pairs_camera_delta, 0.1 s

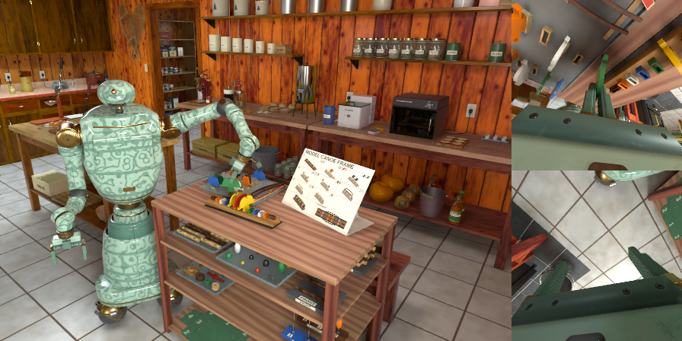R -835 400 1694, -1 94 34, 92 -13 37, 110. L -116 48 1817, -42 82 39, -19 34 -92, 6. Base. Camera 1569, 0 -94 -34

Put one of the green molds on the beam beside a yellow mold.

R: position x=+0 y=+0 z=+0 | L: position x=+1 y=+3 z=-21 rotation rx=-0.4 ry=-13.7 rz=-4.9 grip=-6 | base forward=+0 left=+0 turn_left=+0.0
